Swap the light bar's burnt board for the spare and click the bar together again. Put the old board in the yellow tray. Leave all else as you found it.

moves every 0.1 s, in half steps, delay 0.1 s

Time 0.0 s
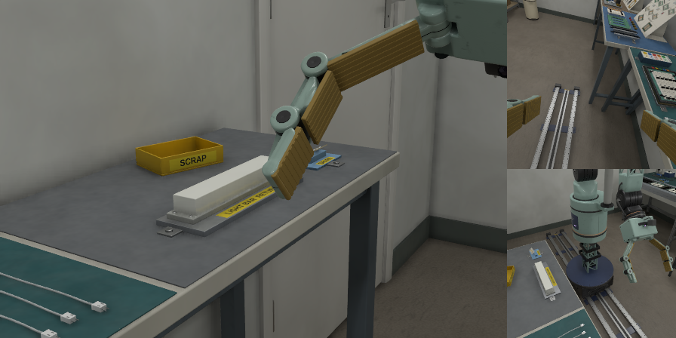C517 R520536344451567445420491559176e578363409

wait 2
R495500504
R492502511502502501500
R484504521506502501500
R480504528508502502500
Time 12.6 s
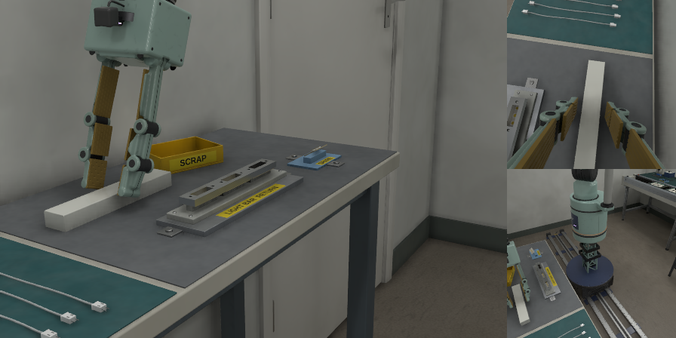C517 R449563465481594471416500554056e522381492

R547448505
R579464509
R598482512
R607494512
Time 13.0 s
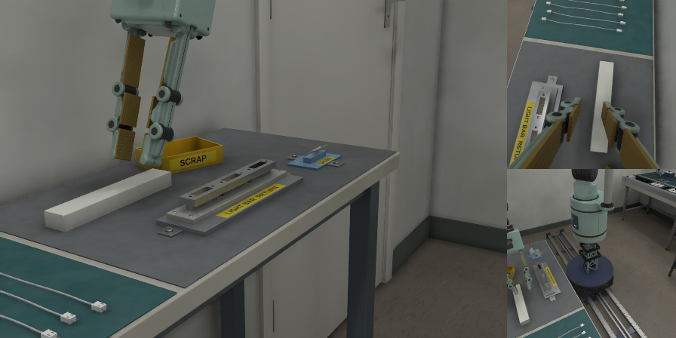C517 R463553467480594471416499554042e533368493

R607502512
R605502512
R595504510
R578506508
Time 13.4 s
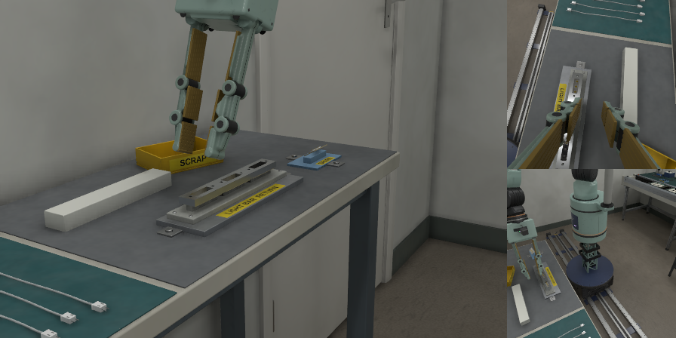C517 R482552469479593471416498554042e538363495

R558506506
R538506505
R520504502
hold
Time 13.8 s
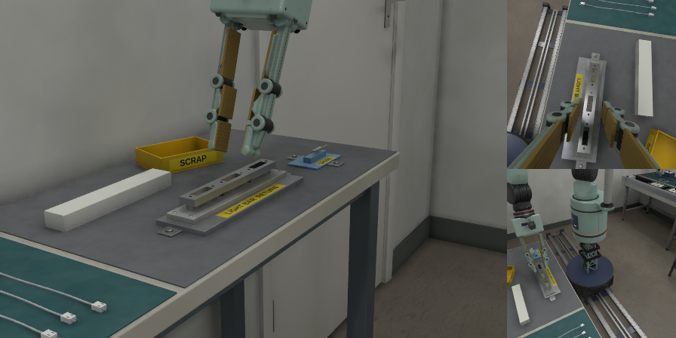C517 R493553471480594471416499554042e541360496

hold
hold
hold
R494508490
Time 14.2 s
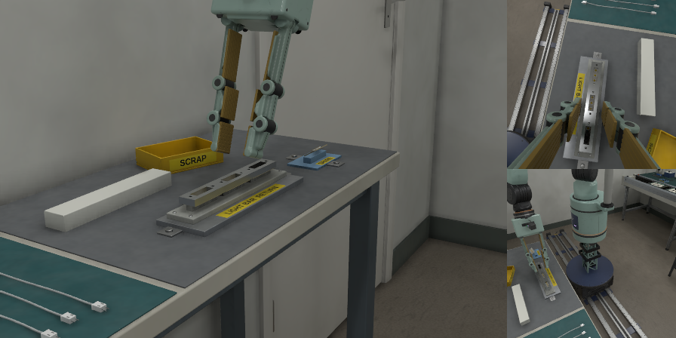C517 R493553471481594471416500554042e540360496

R488518480
R486530479
R490536485
R493530492500500500500
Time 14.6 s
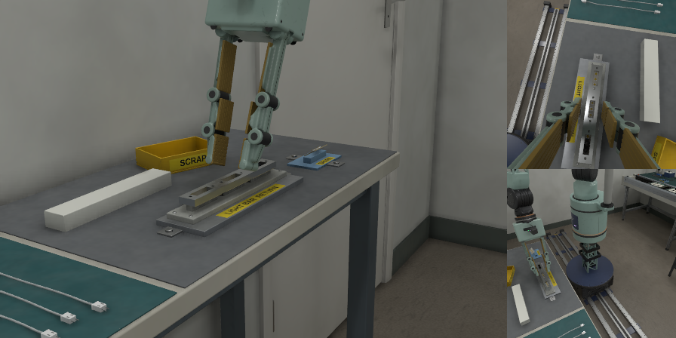C517 R491557467482594471416500554042e537363493

R497520496
hold
R500502500
hold
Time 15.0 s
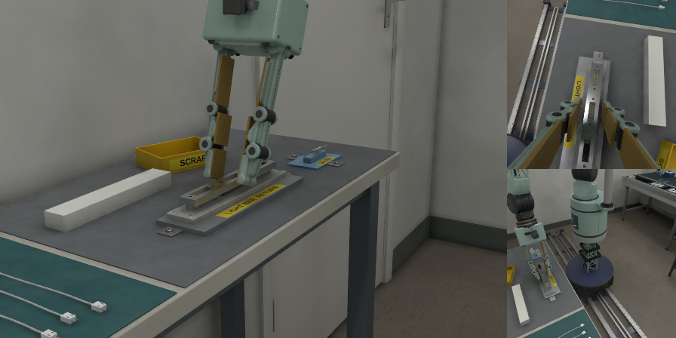C517 R490561467482594471416500554042e533367492

R500500500500500500481
hold
hold
hold
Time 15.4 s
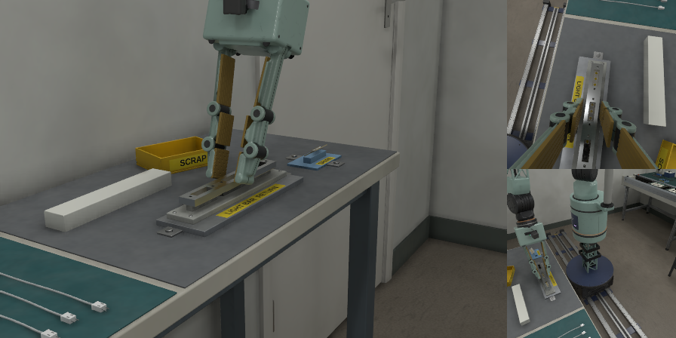C517 R490561467482594471416500554028e533367492

hold
hold
R500490500500500500496
R497480501
R489474508
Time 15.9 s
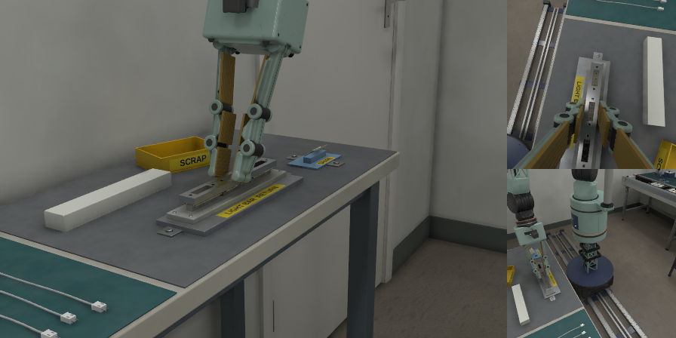C517 R490559467482594471416500554025e535365492

R475478516
R453488532
R434500542
R437526541
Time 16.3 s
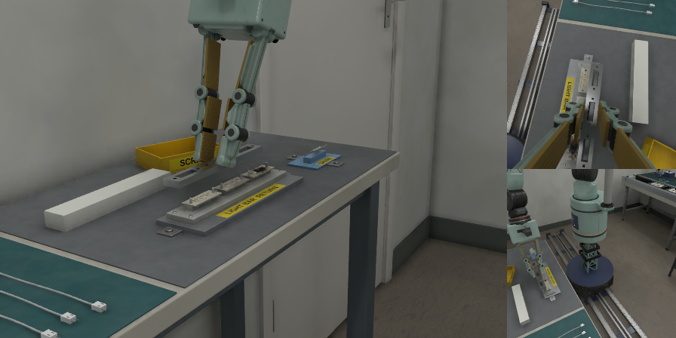C517 R483556471482594471416501554025e536364495

R452546531
R468546517
R487538507
R497524501
